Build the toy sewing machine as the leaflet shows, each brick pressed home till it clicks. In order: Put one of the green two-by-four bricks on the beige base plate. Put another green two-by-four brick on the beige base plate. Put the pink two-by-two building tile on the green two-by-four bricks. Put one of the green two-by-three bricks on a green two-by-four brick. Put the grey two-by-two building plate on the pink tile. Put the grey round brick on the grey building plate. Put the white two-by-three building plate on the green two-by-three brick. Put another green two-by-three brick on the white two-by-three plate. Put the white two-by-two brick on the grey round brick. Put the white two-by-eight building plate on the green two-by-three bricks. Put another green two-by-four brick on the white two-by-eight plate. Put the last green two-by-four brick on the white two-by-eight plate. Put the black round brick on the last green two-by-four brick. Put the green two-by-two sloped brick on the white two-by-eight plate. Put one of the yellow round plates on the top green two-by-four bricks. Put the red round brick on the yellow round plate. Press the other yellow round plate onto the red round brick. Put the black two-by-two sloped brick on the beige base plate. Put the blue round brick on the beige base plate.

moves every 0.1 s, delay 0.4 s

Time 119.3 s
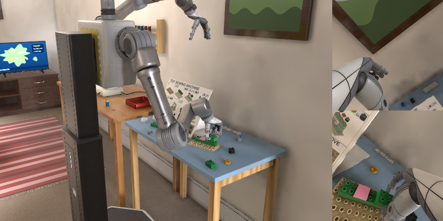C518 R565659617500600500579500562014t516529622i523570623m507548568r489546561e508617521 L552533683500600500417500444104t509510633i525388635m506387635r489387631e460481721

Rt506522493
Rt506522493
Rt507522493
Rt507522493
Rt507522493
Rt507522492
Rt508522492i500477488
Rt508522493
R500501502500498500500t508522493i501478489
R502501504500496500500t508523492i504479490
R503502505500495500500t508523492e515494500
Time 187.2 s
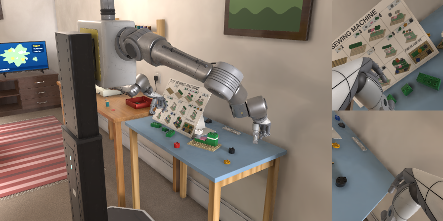C518 R612644574499600501561500580028t515520622i517580624m507547580r489544571e550554489 L492643677500600500418500443029t515480622i517418623m507453580r489457571e400596716

R496509559498511514500i500502500e522515554
R496509559497511512500t500499500
R495509558498510510500
R495508558498510507500
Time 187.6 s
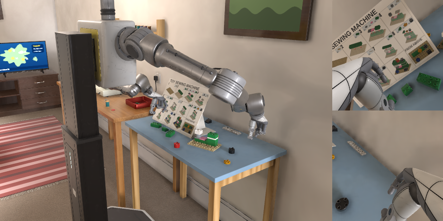C518 R610647592484599501568510572022t515524622i517576623m506547580r489544571e556562501 L492643677500600500418500443029t515480622i517418623m507453580r489457571e400596716

R494509557498510502500
R493509557499509498500
R493509557500506493500
R492509557501502489500
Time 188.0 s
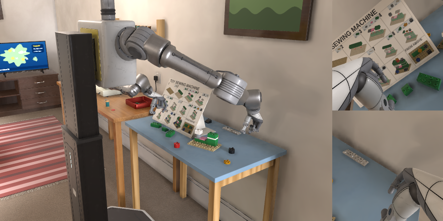C518 R608651615467594501575525561024t515523622i517578623m507547580r489544572e563569523 L492643677500600500418500443029t515480622i517418623m507453580r489457571e400596716

R492509558501500486500e490516548
R492510556501499485500e487515548
R492509553502499486500e485514547
R492509547502499487500
